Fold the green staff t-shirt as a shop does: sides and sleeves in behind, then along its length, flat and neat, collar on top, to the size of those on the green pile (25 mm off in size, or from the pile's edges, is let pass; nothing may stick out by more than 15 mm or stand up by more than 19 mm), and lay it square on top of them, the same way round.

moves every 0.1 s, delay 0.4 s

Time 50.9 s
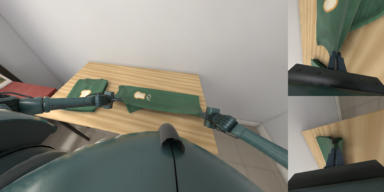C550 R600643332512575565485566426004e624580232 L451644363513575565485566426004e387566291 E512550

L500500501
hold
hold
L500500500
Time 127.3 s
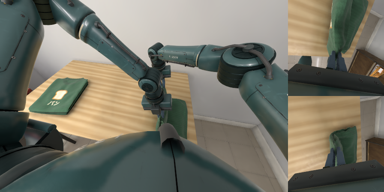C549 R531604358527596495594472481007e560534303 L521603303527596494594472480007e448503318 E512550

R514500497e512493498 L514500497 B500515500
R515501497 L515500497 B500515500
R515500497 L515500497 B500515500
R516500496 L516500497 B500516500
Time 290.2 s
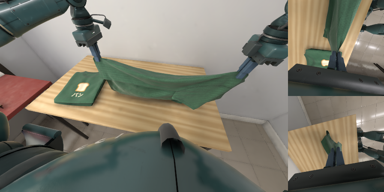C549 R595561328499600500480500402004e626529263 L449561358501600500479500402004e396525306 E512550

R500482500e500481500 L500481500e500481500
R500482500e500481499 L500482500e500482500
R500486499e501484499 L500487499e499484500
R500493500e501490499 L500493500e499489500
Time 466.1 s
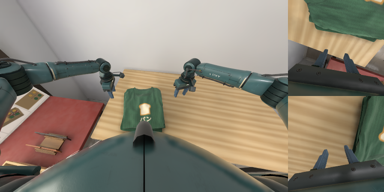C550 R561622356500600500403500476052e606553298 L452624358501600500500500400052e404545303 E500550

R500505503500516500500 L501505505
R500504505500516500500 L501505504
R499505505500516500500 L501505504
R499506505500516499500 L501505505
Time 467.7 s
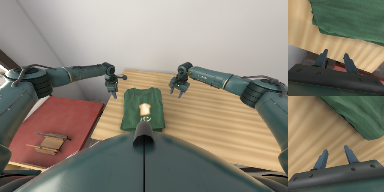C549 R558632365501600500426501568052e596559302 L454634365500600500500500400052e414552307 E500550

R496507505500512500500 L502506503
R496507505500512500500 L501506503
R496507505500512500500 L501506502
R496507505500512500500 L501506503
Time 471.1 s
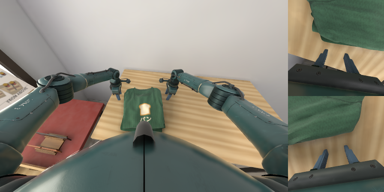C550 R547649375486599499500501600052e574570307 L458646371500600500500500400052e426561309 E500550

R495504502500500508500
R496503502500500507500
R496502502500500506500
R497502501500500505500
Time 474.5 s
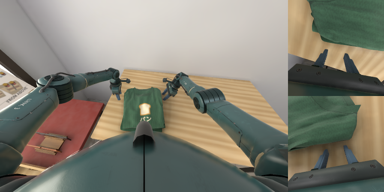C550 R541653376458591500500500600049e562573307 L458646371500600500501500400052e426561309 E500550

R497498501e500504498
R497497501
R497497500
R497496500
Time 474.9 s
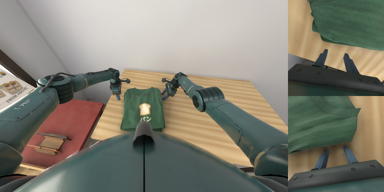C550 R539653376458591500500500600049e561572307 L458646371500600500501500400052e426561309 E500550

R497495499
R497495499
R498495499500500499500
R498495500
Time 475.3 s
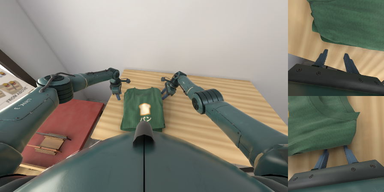C550 R538651376458591500500500600049e561574306 L458646371500600500500500400052e426561309 E500550

R498495500500500499500
R498496500500500498500
R498496500500500498500
R498496500500500498497
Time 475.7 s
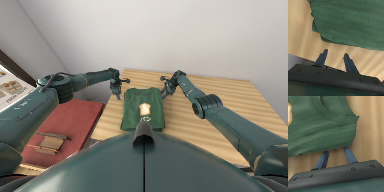C550 R537649376459591500500500600049e562579304 L458646371500600500500500400052e426561309 E500550

R499496500500500497496
R499496500500500496490
R499497500500500497503
R499498500500500497500
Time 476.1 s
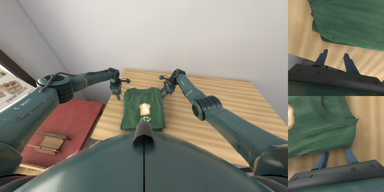C550 R536647376462592500500500600049e562580303 L458646371500600500501500400052e426561309 E500550

R500498500500500497500
R500498500
R500498500500500499500
hold
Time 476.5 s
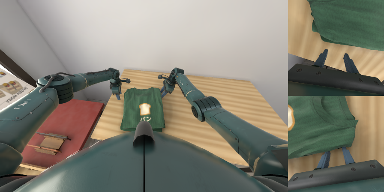C550 R536645376467594500500500600042e561581302 L458646371500600500500500400052e426561309 E500550

hold
hold
R502500500 L501501500
R504500500 L502502500
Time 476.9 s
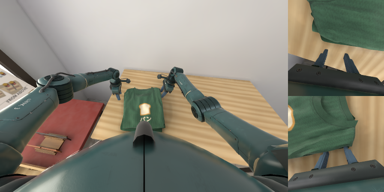C550 R536644376469595500500500600048e561581302 L458646371500600500500500400052e426561309 E500550

R505500500 L503502500
R506500500 L503502500
R507500500 L503503500
R508500501 L504503500
R508500501 L504503500
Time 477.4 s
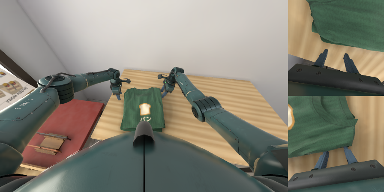C550 R537644376469595500500500600048e562581302 L458646371500600500501500400052e426561309 E500550

R509499500 L504502500
R509499500 L504502500
R508500500 L505501500
R508500500 L505500500
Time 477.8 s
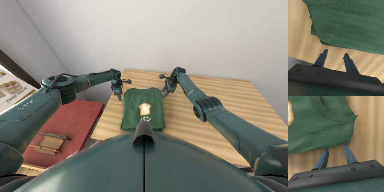C550 R540644376469595500500500600048e563581302 L460648371500600500500500400052e428562309 E500550

R508500499500500499500 L504500500
R508499498 L504500500
R507499498 L505500500
R507499499499500499500 L504500500
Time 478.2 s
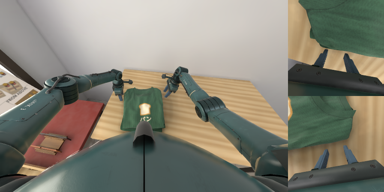C550 R544644376469595500500500600048e565581302 L462648371500600500500500400052e430563309 E500550

R508499499 L504500500501501500500
R508499499500500499500 L504500500
R507499498 L503500500500500500500
R506498498500500499500 L503500500
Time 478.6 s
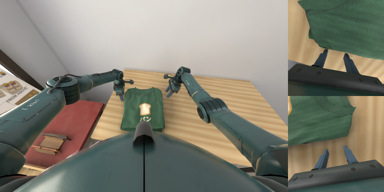C549 R547644376470595500500500600048e567582301 L463648371500600500501500400052e431563309 E500550

R506498498 L504500500
R505497499500500499500
R505498498 L503500500
R505498498
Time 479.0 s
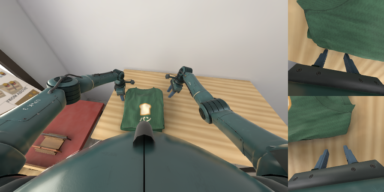C549 R550643375471596500500500600048e569582301 L465648371500600500500500400052e432563309 E500550

R504498498500500499500 L503500500
R503498498
R502498498 L502500500
R502498499
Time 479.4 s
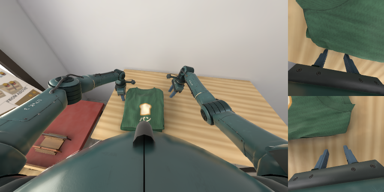C550 R552642375473596500500500600048e571583300 L466648371500600500500500400052e433563309 E500550

R502498499 L502500500
R502498498500500499500
hold
R501499499
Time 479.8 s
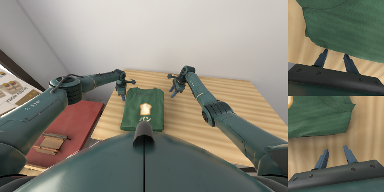C550 R554641374474596500500500600048e572584299 L467648371500600500500500400052e433563310 E500550

R501499499
hold
hold
hold
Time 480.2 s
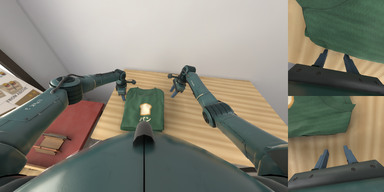C549 R554640373474597500500500600048e573585298 L467648371500600500500500400052e434563310 E500550

L499500500
L498500500
L496500500
L495499500
L495499500
L496498500e497495501
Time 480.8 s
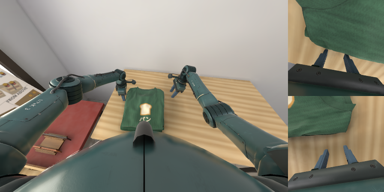C550 R555640373474597500500500600048e573585298 L467648371500600500500500400052e433563310 E500550

L497498500
L498497500
L499493500
L500488500
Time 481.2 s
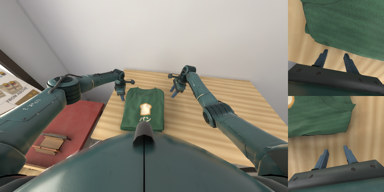C550 R555640373474597500500500600048e573585298 L465648371500600500500500400052e432563309 E500550

L502482500
L503478500
L504478500
L504482500500500500497
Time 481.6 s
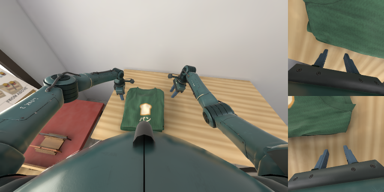C550 R555640373474597500500500600048e573585298 L464645371500600500500500400052e430561310 E500550

L507486501500500500497
L509490501499500500496
L512493501
L514494501500500500500
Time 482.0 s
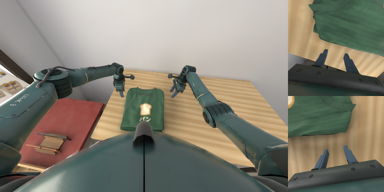C549 R555640373474597500500500600048e573585298 L465636371500600501500501400052e427556310 E500550

L515495501
L517495501500500500497
L517496501
L517498501e514497502
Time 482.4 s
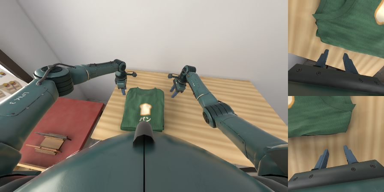C550 R555640373474597500500500600048e573585298 L470632371500600500500500400047e429554311 E500550

L515499501
L514499501
L513499501
L510500501500500500497
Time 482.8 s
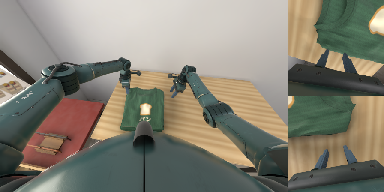C550 R555640373474597500500500600048e573585298 L477630371500600500500500400044e434554312 E500550

L505500500500500500497
L501500500500500500497
hold
hold
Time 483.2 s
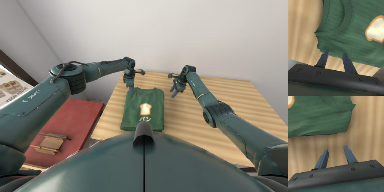C550 R555640373474597500500500600048e573585298 L483630372500600500500500400044e440553313 E500550

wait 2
R500499500
hold
Re504506500 Le496502500
Re505511500 L500499500e494504501
Re503513500 Le494505501
Re502513500 Le495506501
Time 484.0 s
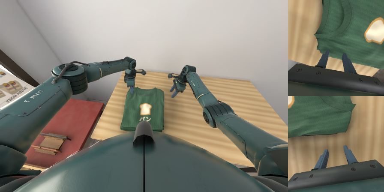C550 R555640373474597500500500600048e573585298 L484630372500600500500500400041e441553313 E500550

R500499499e503515501 L500500500500500499500e494507501
Re503516501 Le494508501
Re503515502 L501499500e496508501
Re502515503 Le497508501
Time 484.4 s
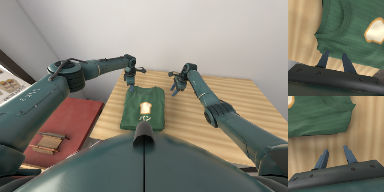C550 R555635373474597500500500600048e575584298 L484625372500600500500500400041e439550313 E500550

Re502515503 Le497509501
R500500500e502515503 Le497510500
Re501513503 Le498509500
Re501511503 Le499507500
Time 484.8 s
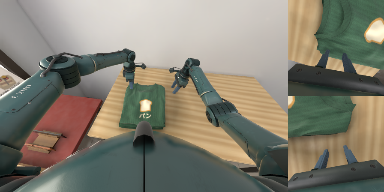C550 R555628373475597500500500600048e576583298 L484617372500600500500500400041e437546314 E500550

R500500500e501508503 L500500500e499505500
Re500506502 L500501500e500505500
R500501500
hold
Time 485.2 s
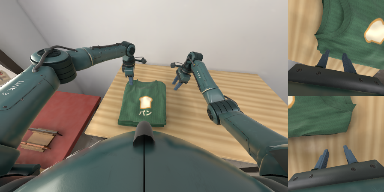C550 R555619373474597500500500600048e577581300 L484609372500600500500500400041e436542314 E500550

hold
R500501500
hold
hold
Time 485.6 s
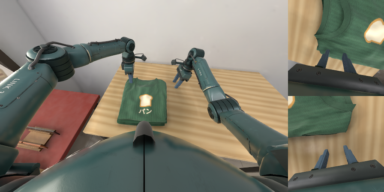C550 R555615373474597500500500600048e577580300 L484605372500600500500500400041e435540314 E500550

R500500500501497500500
R500500501502495500500e506500499
R500500501503494501500
R500500501504494502500
R499500501504493502500e506500497
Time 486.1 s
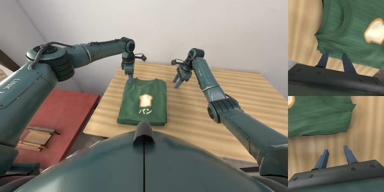C550 R555616373474597500500500600048e577580300 L484605372500600500500500400041e435540314 E500550

R500500501504492501500
R500500502505491501500
R499501502506490502500
R499500501506489502500
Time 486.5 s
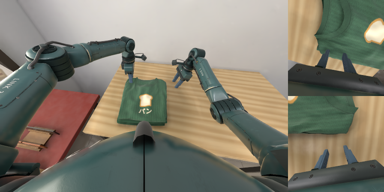C550 R554615373473596502492496600048e579580300 L484604372500600500500500400041e435539314 E500550

R500500502506489502500
R500500502506488502500
R499500501506487502500
R499500502507487502500
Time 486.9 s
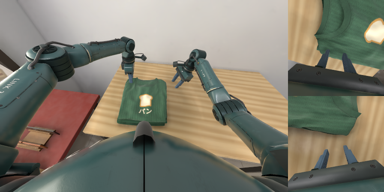C550 R554615374470595506476487596048e581581299 L484605372500600500500500400041e435540314 E500550

R499500502508486502500
R499500502508486502500
R499500502508486503500
R499501502508485503500
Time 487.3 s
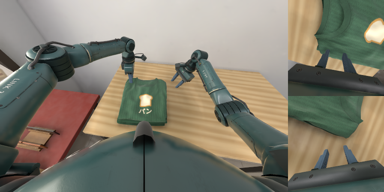C550 R554615375466594508459477588048e583581298 L484605372500600500500500400041e435540314 E500550

R499500502508484503500
R499500502508484502500
R499500502508484502500
R499500502509484503500
